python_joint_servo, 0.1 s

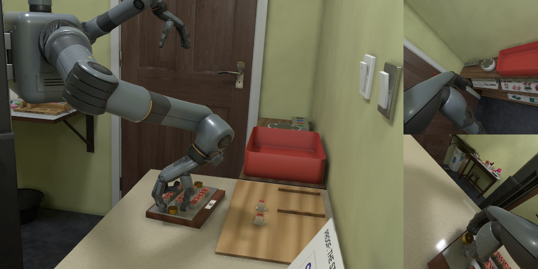R joints -26 76 1 114 96 -100 -135, 255 -457 41, 1 -1 -100, -86 50 -1, 32, tips 17 23 123, 26 71 125, 6 72 125, -13 40 67. L joints 67 59 -37 116 62 -98 60, 589 149 413, 0 0 -100, -100 0 0, 96, tips 17 13 122, 29 -106 123, 6 -107 125, -18 -107 121. Torso joints 669. Camera -251 -1317 506, 54 80 -26, 83 -55 5
right.servo_j([-0.446, 1.332, 0.021, 1.991, 1.668, -1.740, -2.358])
right.gripper.move(0.032)
right.move_thumb(0.017, 0.023, 0.123)
right.move_index(0.026, 0.071, 0.125)
right.move_middle(0.006, 0.072, 0.125)
right.move_ring(-0.013, 0.040, 0.067)
left.servo_j([1.162, 1.038, -0.642, 2.028, 1.088, -1.710, 1.041])
left.gripper.move(0.096)
left.move_thumb(0.017, 0.013, 0.122)
left.move_index(0.029, -0.106, 0.123)
left.move_middle(0.006, -0.107, 0.125)
left.move_ring(-0.018, -0.107, 0.121)
torso.move(0.669)

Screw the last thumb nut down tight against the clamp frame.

right.servo_j([-0.447, 1.329, 0.023, 1.991, 1.667, -1.737, -2.352])
right.move_middle(0.006, 0.071, 0.125)
right.move_ring(-0.013, 0.040, 0.066)
left.servo_j([1.162, 1.038, -0.642, 2.025, 1.088, -1.708, 1.039])
